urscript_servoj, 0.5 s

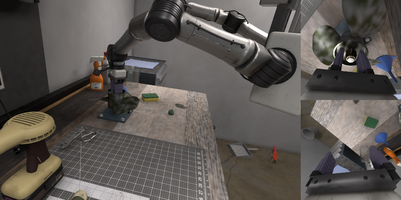R joints 115 -1 -102 49 -63 98 -131, 613 22 379, 0 0 -100, 0 100 0, 94. L joints -58 133 28 79 122 -60 -91, 571 464 135, -1 0 -100, 98 -21 -1, 36. Torso joints 380. Camera -118 933 438, 64 -66 -38, -69 -72 9
servoj([2.0154, -0.0093, -1.7796, 0.8562, -1.0992, 1.7089, -2.2902]) # right
rq_move(0) # right
servoj([-1.0159, 2.3271, 0.4812, 1.3818, 2.1348, -1.0557, -1.5797]) # left
rq_move(157) # left
set_torso([0.380])

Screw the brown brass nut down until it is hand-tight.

servoj([2.0166, -0.0104, -1.7791, 0.8538, -1.0986, 1.7107, -2.2912]) # right
servoj([-0.9605, 2.4085, 0.3178, 1.3855, 2.2910, -0.9671, -0.5817]) # left
set_torso([0.379])
